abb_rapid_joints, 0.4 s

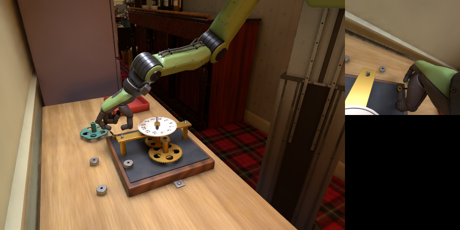R joints 6 27 84 -64 49, 495 -418 62, 0 0 -100, 69 -72 0, 16, tips 17 25 106, 17 69 107, 6 43 74, -10 40 66. Torso joints 819. Base. Camera 848 127 430, -67 -59 -44, -67 75 1
MoveAbsJ [5.8,27.2,83.6,-64.1,49.5], vmax, fine, tool0;
g_MoveTo 15.6;
Set_thumb [17.2,25.3,106.2];
Set_index [17.4,68.7,107.2];
Set_middle [6.4,43.2,73.7];
Set_ring [-10.0,40.1,66.0];
Set_torso [818.6];
Set_base [0.0,0.0,0.0];

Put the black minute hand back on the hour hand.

MoveAbsJ [6.9,26.9,78.2,-59.4,48.7], vmax, fine, tool0;
g_MoveTo 15.4;
Set_thumb [17.1,25.5,106.2];
Set_index [17.3,69.2,107.1];
Set_middle [6.4,43.5,73.4];
Set_ring [-10.0,40.1,66.1];
